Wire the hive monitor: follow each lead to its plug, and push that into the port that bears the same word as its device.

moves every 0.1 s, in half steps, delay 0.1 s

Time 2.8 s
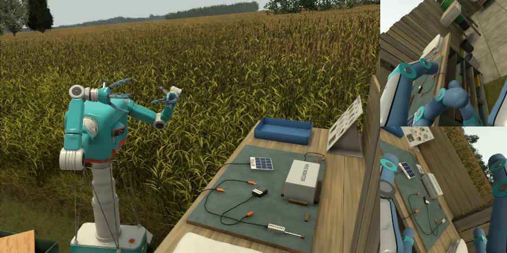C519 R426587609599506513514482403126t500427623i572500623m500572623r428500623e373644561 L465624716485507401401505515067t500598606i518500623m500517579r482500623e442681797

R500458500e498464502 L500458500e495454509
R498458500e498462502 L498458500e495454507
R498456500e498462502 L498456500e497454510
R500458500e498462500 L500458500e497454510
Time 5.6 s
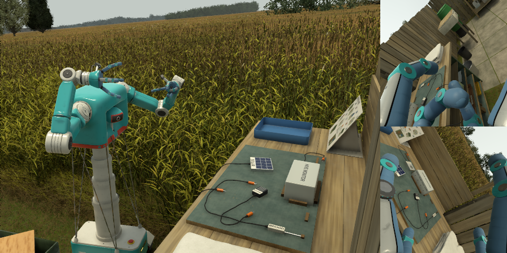C519 R418569605600506505506482402126t500427623i572500623m500572623r428500623e360625562 L466607708477507403403505523067t500598606i518500623m500517579r482500623e448657797

B500495485
B500494484
B499494483
B499493483
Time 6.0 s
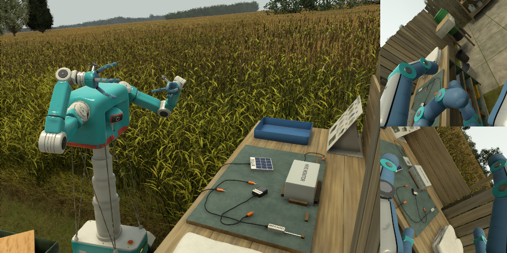C519 R414569603600506501502482402126t500427623i572500623m500572623r428500623e355625563 L466607704473507404404505527067t500598606i518500623m500517579r482500623e451657794

B499492482
B499492482
B498491482
B498490482
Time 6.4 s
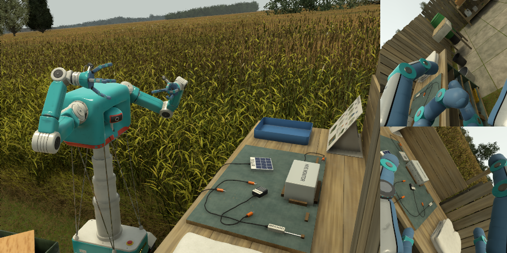C519 R408569601600506495496482402126t500427623i572500623m500572623r428500623e346625564 L466607698468507406406505533067t500598606i518500623m500517579r482500623e457657788

B499489481
B499489481
B499488484
B499487483
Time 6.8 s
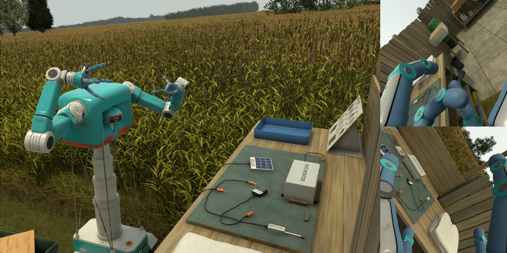C519 R403569599599506490492482402126t500427623i572500623m500572623r428500623e340625565 L465607694463507407407505537067t500598606i518500623m500517579r482500623e460657785

B499487484
B498486486
B498485486
B499485485
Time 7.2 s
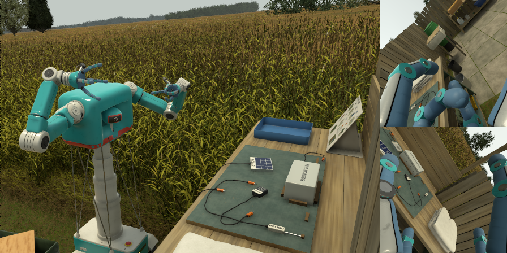C519 R398569598599506485487482403126t500427623i572500623m500572623r428500623e332625567 L465607689459507409409505542067t500598606i518500623m500517579r482500623e464657780

B500484486
B499484489
B499483492
R494496501 L496496501 B499483491
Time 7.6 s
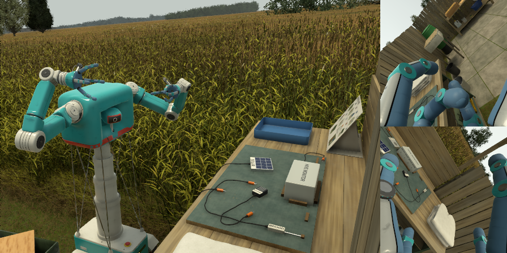C519 R395569597598507483484482403126t500427623i572500623m500572623r428500623e329625568 L464607687456507410410505544067t500598606i518500623m500517579r482500623e466657777

B500482493
B500482494
B500482497
hold
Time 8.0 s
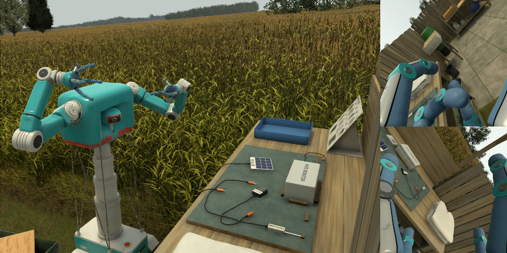C519 R392569596598506481482482403126t500427623i572500623m500572623r428500623e325626569 L463607684454507411411505546067t500598606i518500623m500517579r482500623e468657775

hold
hold
B500500500
hold
